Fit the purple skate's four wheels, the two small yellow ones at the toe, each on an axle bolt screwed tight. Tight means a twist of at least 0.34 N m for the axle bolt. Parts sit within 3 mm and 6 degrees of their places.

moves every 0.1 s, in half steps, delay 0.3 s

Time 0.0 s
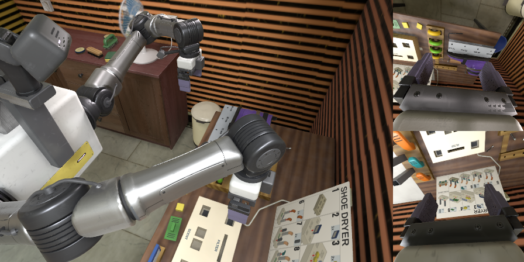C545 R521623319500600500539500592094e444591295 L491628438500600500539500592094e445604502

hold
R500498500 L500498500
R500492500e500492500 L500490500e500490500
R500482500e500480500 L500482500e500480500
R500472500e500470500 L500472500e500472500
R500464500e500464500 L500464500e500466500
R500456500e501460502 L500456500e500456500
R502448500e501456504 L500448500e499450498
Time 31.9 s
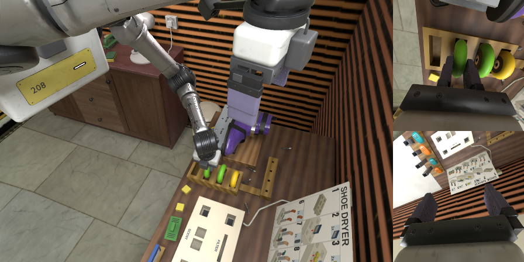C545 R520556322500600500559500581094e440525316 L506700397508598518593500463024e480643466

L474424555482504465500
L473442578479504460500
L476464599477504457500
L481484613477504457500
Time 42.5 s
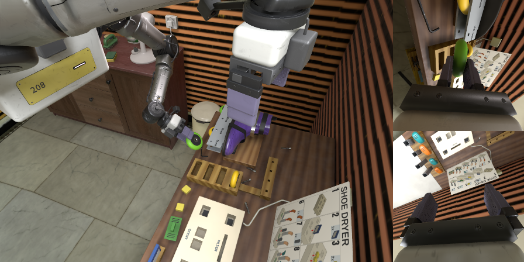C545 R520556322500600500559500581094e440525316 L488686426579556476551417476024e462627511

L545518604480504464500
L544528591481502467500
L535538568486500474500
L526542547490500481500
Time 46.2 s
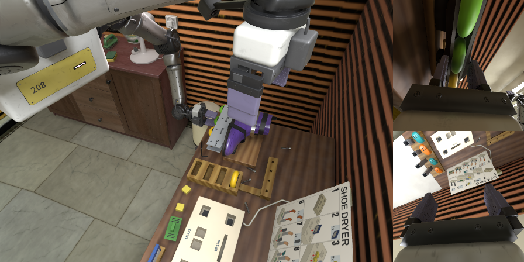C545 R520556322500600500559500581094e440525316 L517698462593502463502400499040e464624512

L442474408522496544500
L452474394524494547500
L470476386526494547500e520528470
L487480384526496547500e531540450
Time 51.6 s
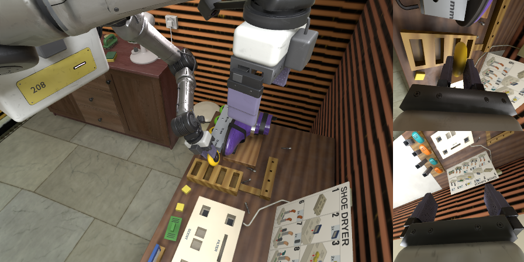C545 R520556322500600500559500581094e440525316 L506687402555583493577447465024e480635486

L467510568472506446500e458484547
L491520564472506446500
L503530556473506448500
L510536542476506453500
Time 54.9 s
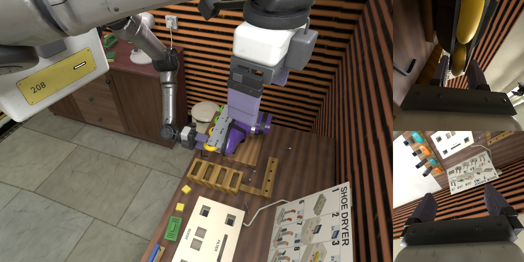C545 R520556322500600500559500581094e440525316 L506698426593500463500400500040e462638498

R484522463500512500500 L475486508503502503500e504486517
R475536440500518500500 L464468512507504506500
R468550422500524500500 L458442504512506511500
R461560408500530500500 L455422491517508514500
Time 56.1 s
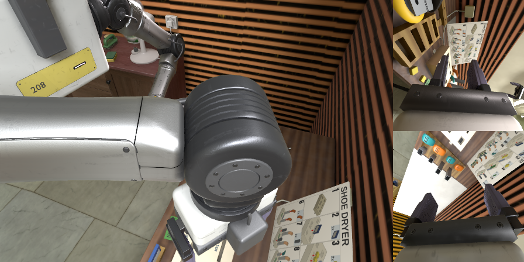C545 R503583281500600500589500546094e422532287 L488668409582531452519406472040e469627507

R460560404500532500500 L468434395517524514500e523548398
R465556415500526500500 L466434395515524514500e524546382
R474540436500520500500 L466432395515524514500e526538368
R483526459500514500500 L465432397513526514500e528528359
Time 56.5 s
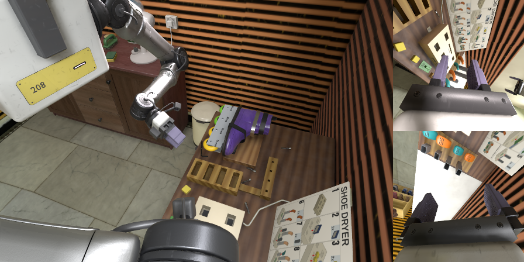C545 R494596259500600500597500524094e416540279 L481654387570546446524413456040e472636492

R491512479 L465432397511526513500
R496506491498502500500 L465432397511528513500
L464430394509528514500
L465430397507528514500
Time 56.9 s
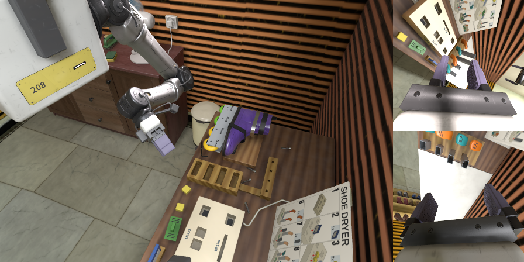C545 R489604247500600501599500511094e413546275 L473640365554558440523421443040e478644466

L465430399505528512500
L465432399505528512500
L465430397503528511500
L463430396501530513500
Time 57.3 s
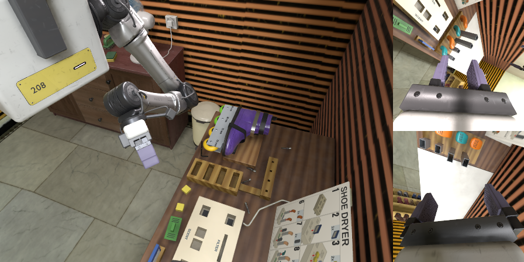C545 R489604246500600500599500510094e413546275 L466625343535567435518427434040e482643434

L466434403500528510500
L471440415500524510500e485456416
L479454435498518508500
L484470457499512506500
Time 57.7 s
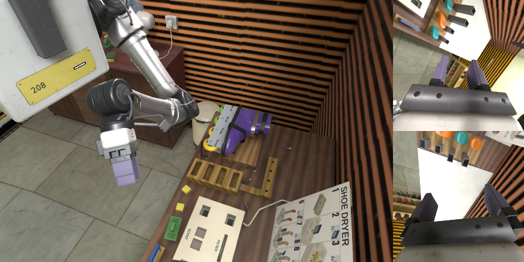C545 R489604247500600500599500510094e413546275 L458610321515571431509429430040e482634408

L493484478498506501500
L498494491
hold
L500502500500500500500
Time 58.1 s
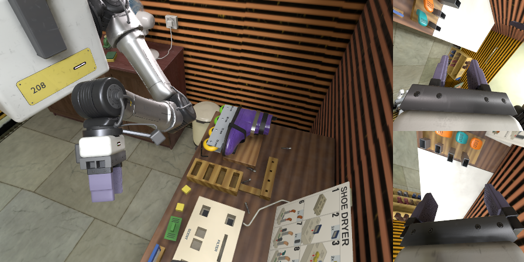C545 R489604247500600500599500510094e413546275 L454602309504571430504430429040e480626394

hold
B499501502
B499504510
B498510521
B496515533
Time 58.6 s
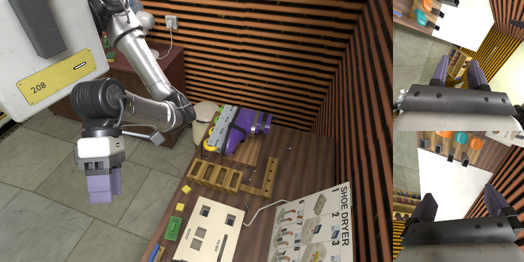C545 R489604247500600500599500510094e413546275 L454601309504571429503429430040e480625394

B495521543
B495526552
B496530561
B496534568
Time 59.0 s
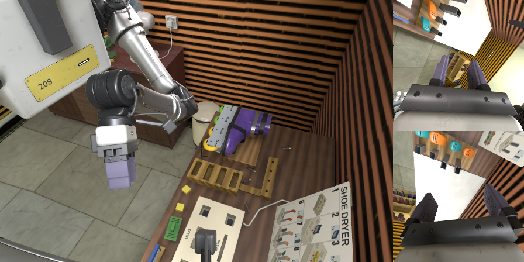C545 R501604258500600500598500517094e421546280 L462601318509571430508429430040e481625402

B497538574
B499540578
B502542581
B505542582
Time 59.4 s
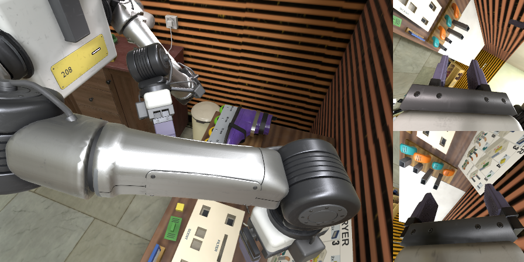C545 R532604293500600500594500535094e447547298 L483601344521570432521429433040e486625429

B507541581
B508540580
B510537576
B512533571
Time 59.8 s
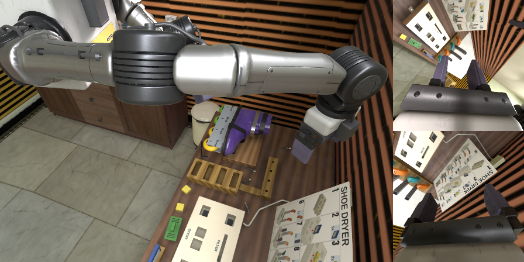C545 R565604345500600500583500556094e481547330 L506601384537571439536429439040e488625466

R500498498500500500500 B512529563
B512525555
R498502500 B511520546
B509515537
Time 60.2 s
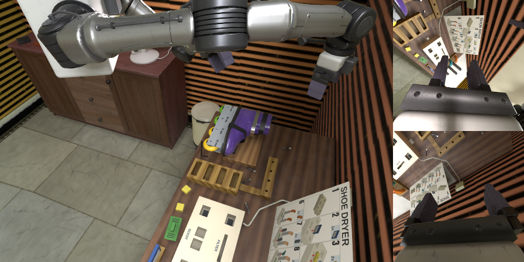C545 R587604398500600500569500573094e509547366 L521601422549570449548429449040e485625500

B506510526
B503505514
hold
hold
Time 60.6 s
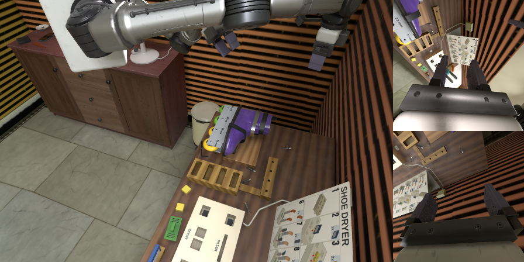C545 R596604430500600500559500581094e524547390 L527601445555571455555429455040e481625520

hold
hold
hold
hold
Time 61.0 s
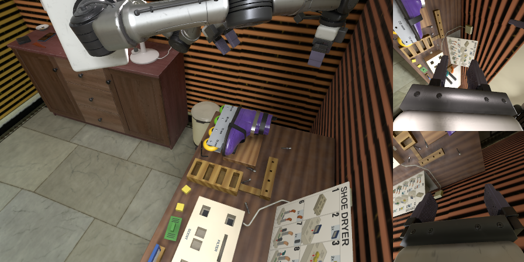C545 R597604432500600500558500582094e526547394 L527601447556571456555429456040e480625523

hold
R500504500 L500504500
R500512500e500512500 L500512500e500512500
R500524500e500524500 L500524500e500524500
R500534500e500536500 L500534500e502534499
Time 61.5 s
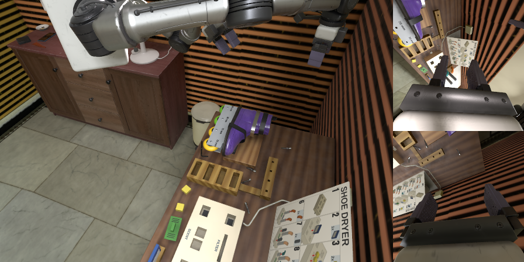C545 R597604433500600500558500582094e526547394 L528601447556571456555429456040e480625523

R500540500e500540500 L500540500e500540500
R500550500e500546500 L500548500e498546501
R500554500e500548498 L500554500e495548503
R498550500e500546500 L500550500e498546501
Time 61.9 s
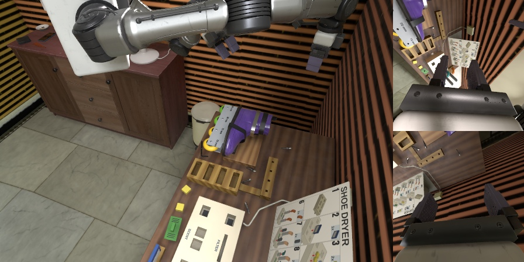C545 R597610433500600500558500582094e526551394 L528607447556571456555429456040e480630523

R500542500e500542500 L500542500e500544500
R500540500e500542500 L500540500e500542500
R500542500e500542500 L500542500e500542500
R500542500e500542500 L500542500e500542500
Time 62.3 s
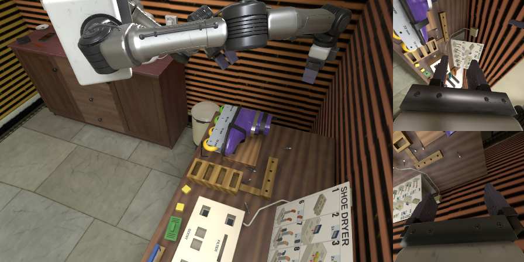C545 R597621433500600500558500582094e526561394 L528618447556571456555429456040e480640523

R500540500e500542500 L500542500e500542500
R500540500e500542500 L500540500e500542500
R500544500e500542500 L500544500e500544500
R500542500e500542500 L500542500e500542500
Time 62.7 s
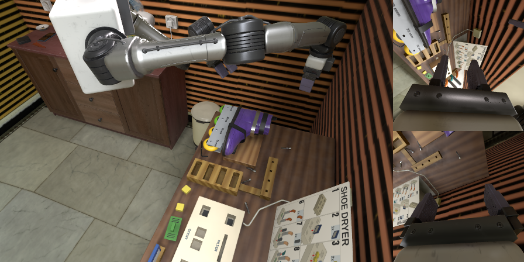C545 R597630433500600500558500582094e526570394 L528627447556571456555429456040e480649523

R500538500e500540500 L500540500e502540500
R500540500e500542500 L500540500e502542500
R500546500e500546500 L500546500e500546500
R500548500e500546500 L500546500e498546500
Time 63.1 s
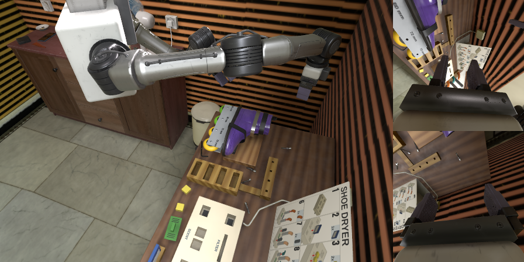C545 R597638433500600500558500582094e526579394 L528636447556571456555429456040e480658523

R500544500e500542500 L500542500e500542500
R500538500e500540500 L500540500e500540500
R500540500e500540500 L500542500e500542500
R500540500e500542500 L500540502e500542500
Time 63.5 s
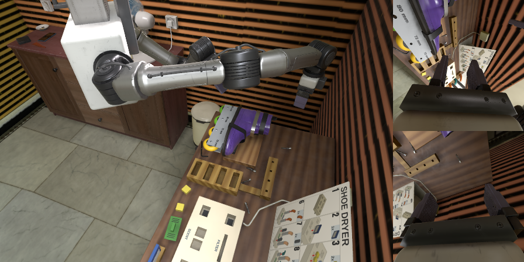C545 R597648433500600500558500582094e526588394 L528645447556571456555429456040e480667523

R500544500e500544500 L500542500e500542500
R500540500e500542500 L500540500e500540500
R500538500e500538500 L500538500e502540499
R500530500e498536500 L500530500e505536497
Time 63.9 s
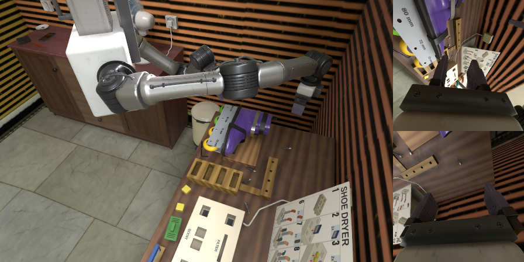C545 R597656433500600500558500582094e526597394 L527653447556571456555429456040e480675523

R500520500e500526500 L500520500e505526495
R500508500 L500510500e502512499
hold
hold
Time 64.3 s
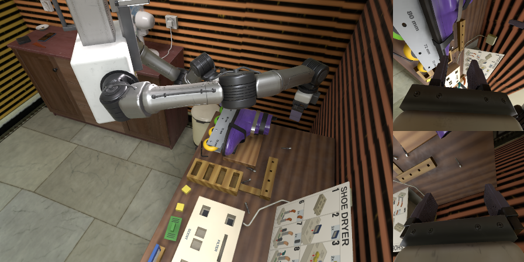C545 R597664433500600500558500582094e526605394 L527661447556571456555429456040e480684523

R500504500
Re503516495
Re505530489
Re505536487
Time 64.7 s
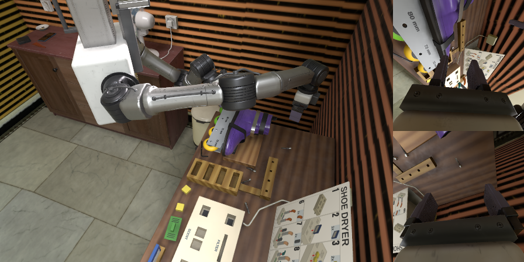C545 R597664433500600500558500582094e526606394 L528661447556571456555429456040e480685523

Re505536489
Re504536491
Re502534492
R500500500e503532497 L500500500
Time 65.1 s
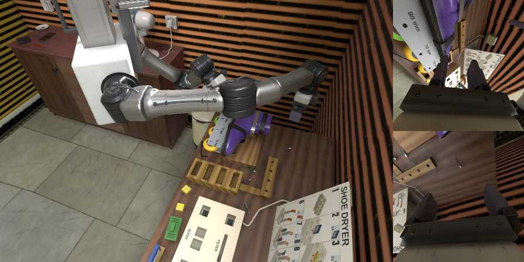C545 R597664433500600500558500582094e526611392 L527661447556571456555429456040e480685523

Re502532499
Re504536501
hold
hold
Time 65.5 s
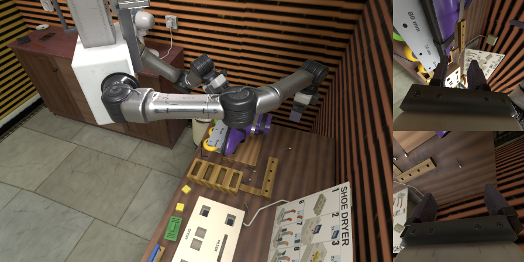C545 R597664433500600500558500582094e527618391 L527662447556571456555429456040e480685523

hold
hold
Le505496505
Le520476529
Le534452554
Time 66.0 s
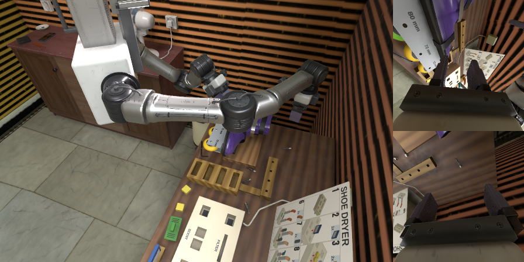C545 R597664433500600500558500582094e527623391 L527661447556571456555429456040e480685523

Le538436563
Le537430560
L500500500e536424556
Le533420551
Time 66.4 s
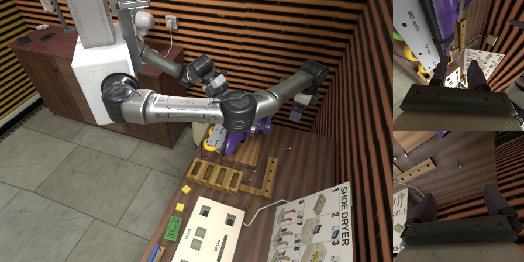C545 R597664433500600500558500582094e527623391 L527661447556570456555429456040e484680528

Le528416544
Le525412539
Le523410534
Le519410525
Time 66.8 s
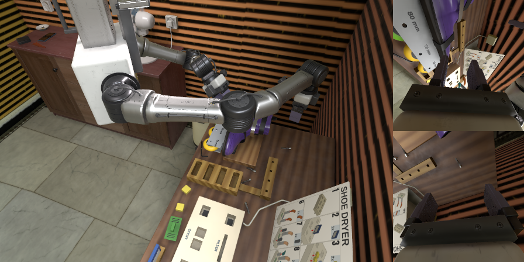C545 R597664433500600500558500582094e527623391 L527661447556570456555429456040e492665540

Le516404520
Le512400517
Le508406508
Le504434501
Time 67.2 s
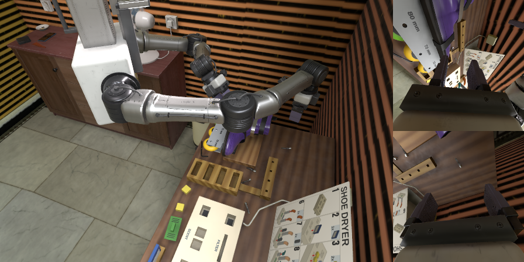C545 R597664433500600500558500582094e527623391 L527661447556570456555429456040e496646547

Re500506500
hold
hold
hold
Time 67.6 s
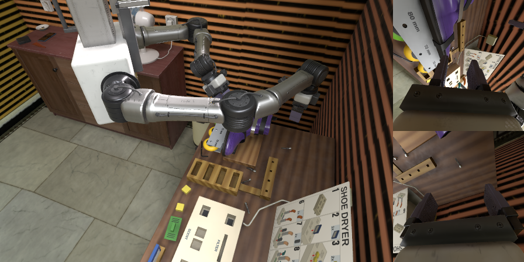C545 R597664433500600500558500582094e527622391 L528661447556571456555429456040e498628549

R502506500500510500460
R500514500500522500460
R498524500500540500460
R498534500500558500500
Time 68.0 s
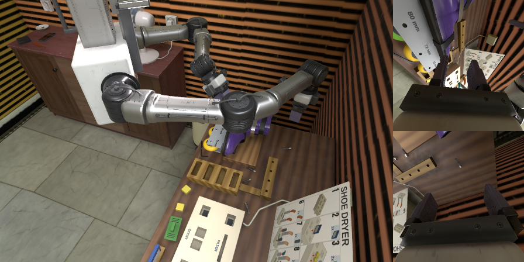C545 R597664433500600500558500581094e527623391 L528661447556571456555429456040e498628549

R498544500500578500460
R498550501500590500460
R496554501500596500460
R496554501500596500465
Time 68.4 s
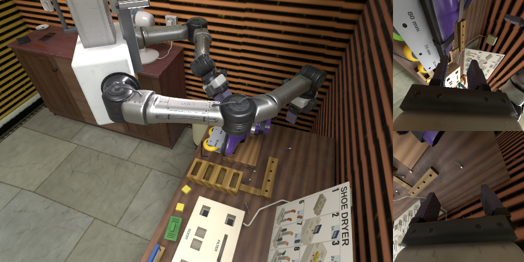C545 R597670433500600500582500557077e527626390 L527661447556571456555429456040e498628549

R498556500500596500500
R498554501500598500500
R498554501500598500500
R498554501500598500500
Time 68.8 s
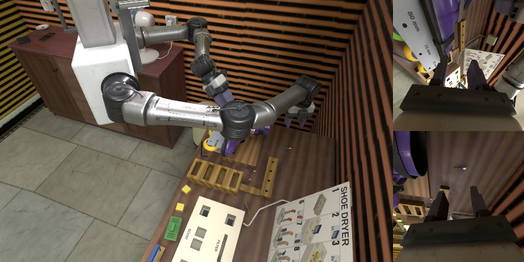C545 R596681433500600500600500492041e527632390 L527661447556571456555429456040e498628549

R498556500500598500500
R496554499500596500500
R496554501498596500500
R498552501498594500500
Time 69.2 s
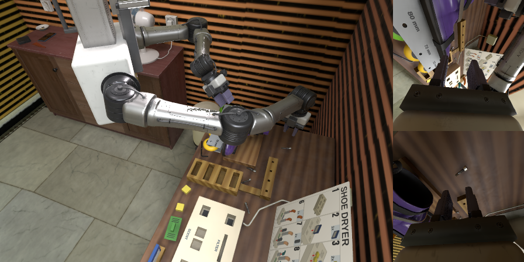C545 R596693433500600500570500429028e526638391 L527661447556571456555429456040e498628549

R498546501500584498500
R498538500500568498500
R498526500500548500500
R500516500500530500500
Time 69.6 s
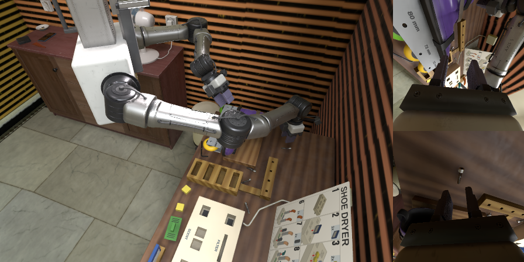C545 R595704433500600500509500400028e525644393 L527661447556571456555429456040e498628549

R502506500500514500500
R500502500
hold
hold
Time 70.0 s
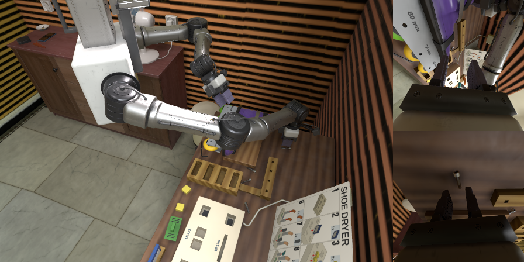C545 R595709433500600500478500402028e525647394 L527661447556571456555429456040e498628549

R500502500500498500489
R500506498500496500500
R499516498500494500500
R499526498500494500500
R499532498
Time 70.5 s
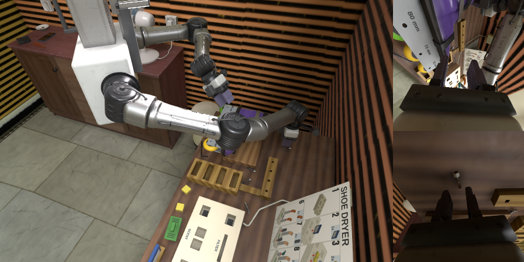C545 R595709433500600500478500402028e525647394 L527661447556571456555429456040e498628549

R500534498500498500500
R500530500
R500524500
R500516500
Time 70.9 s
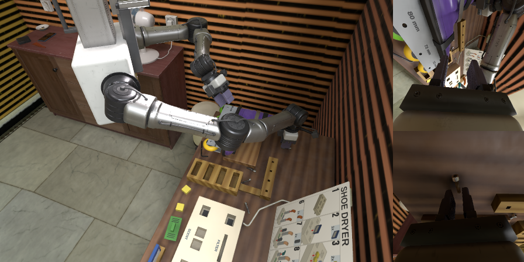C545 R594714432500600500481500402017e524650395 L527661447556571456555429456040e498628549

R500508500
hold
hold
R500500500500500500482 L500500500500500500490
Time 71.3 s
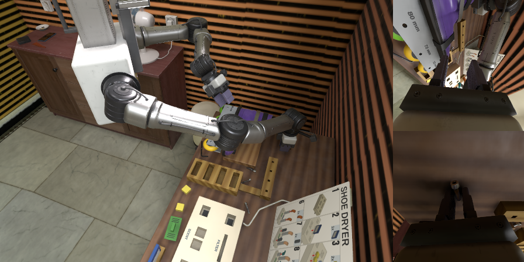C545 R594719432500600500482500402017e524652397 L527661447556571456555429456040e498628549

hold
hold
hold
hold
hold
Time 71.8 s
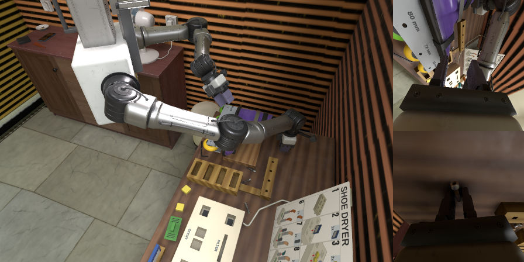C545 R594720432500600500482500402013e524652397 L527661447556571456555429456040e498628549

R500498500
R500490500502496500500 L502500500
R500478500501490502500 L503500503
R500458500505472505500 L503500503500502500500
R500440502510454509500 L503498503
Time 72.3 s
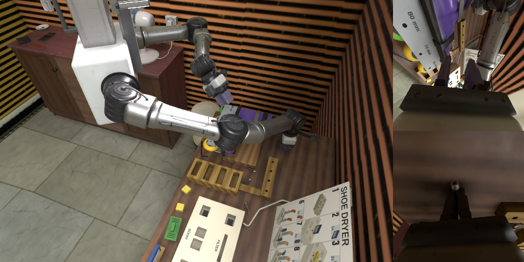C545 R594720433500600500482500402006e524652397 L527661447556571456555429456030e498628549

R496422501516432510500
R491410502522414512500
R485410503526404511500
R474418504531400510500
